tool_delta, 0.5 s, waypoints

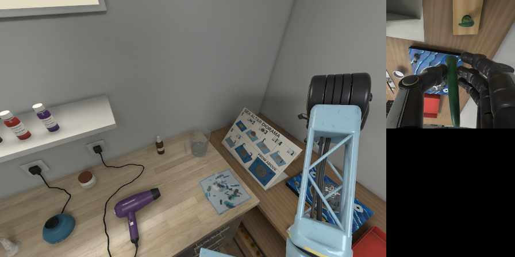R 657 689 652, 10 98 -15, 82 0 57, 15, tips 0 -16 176, 30 28 178, 0 22 177, -30 27 178. Base. Camera 896, 0 66 75, 100 0 0

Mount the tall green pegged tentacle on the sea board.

R410489556513500571486t500513495i500500500m500484494r500501500 B500500500
